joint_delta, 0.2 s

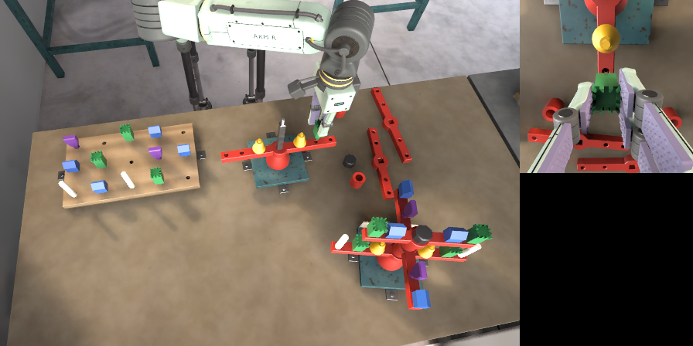R joints 28 115 -79 89 115 -100 -28, 703 183 143, 0 0 -100, -100 -6 0, 22. Torso joints 584. Camera 1126 -23 776, -45 8 -89, 13 99 2

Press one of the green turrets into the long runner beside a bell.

R502500500501500500499479
